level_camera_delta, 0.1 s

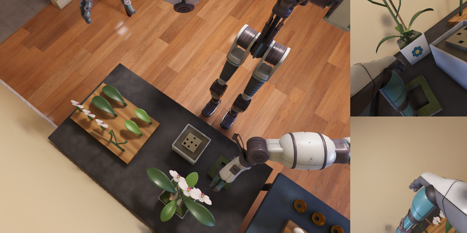R -218 556 553, 25 23 -94, -96 -10 -28, 119, tips 21 -14 152, 30 130 154, 6 130 155. L 236 1069 71, 0 100 0, 66 0 75, 119, tips 22 25 145, 30 -141 147, 6 -142 148. Base. Camera 1147, 0 95 32, 100 0 0

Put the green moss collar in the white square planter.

R500500500t500500500 L501503500500500500500t500500500i500500500m500500500 B500500500
